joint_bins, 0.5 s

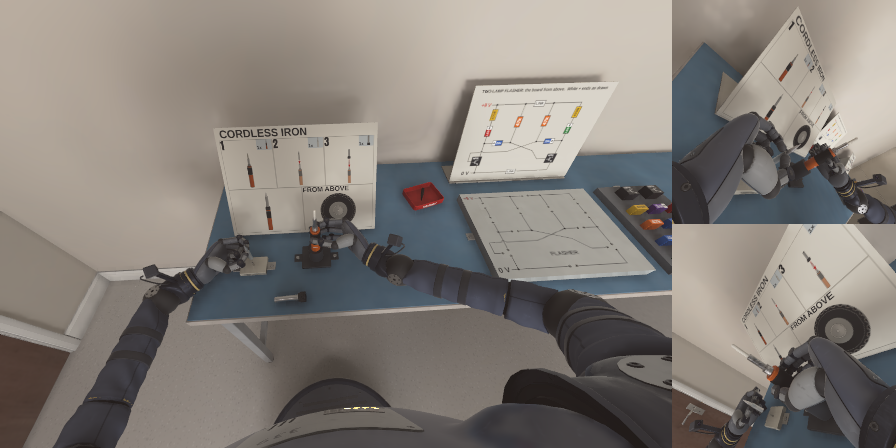R joints 28 40 -70 94 57 19 76, 500 -11 110, 7 100 0, 100 -7 1, 17, tips 16 29 124, 21 61 125, 4 61 125, -13 63 122, -28 58 110. L joints 3 26 -11 79 127 -54 -15, 493 154 79, -8 -100 3, -100 8 0, 0, tips 18 -35 106, 19 -54 108, 6 -45 65, -10 -42 58, -22 -41 52. Torso joints 758. Base. Head -8 53. Camera 125 -10 641, 60 -9 -80, -14 -99 0

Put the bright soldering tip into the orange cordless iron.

128 128 128 128 128 128 128 6 128 128 128 128 128 128 128 128 128 128 128 128 128 128 128 142 130 110 154 112 146 163 0 128 128 128 128 127 129 128 129 131 128 129 130 129 129 130 128 128 128 128 128 128
